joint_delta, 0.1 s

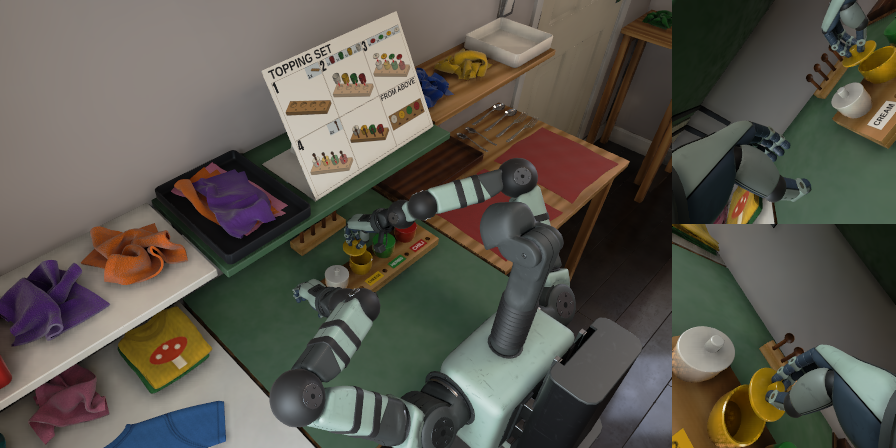R joints 141 22 57 106 49 2 -18, 546 -59 108, 16 4 -99, 96 24 17, 9, tips 12 27 104, 18 48 105, 3 49 105, -11 43 102. L joints 149 48 70 136 72 7 -7, 447 169 134, 25 -3 -97, -96 9 -26, 45, tips 13 -11 105, 18 -68 105, 3 -68 105, -10 -69 102. Torso joints 503. Base. Camera -198 677 1165, 54 -49 -69, -68 -74 -1

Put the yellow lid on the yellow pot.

R511504506519512479516491t501513496i499491497m501496498r500501500 L500500500500500500500499t500501500i500500500m500499500r500500500 B500500500
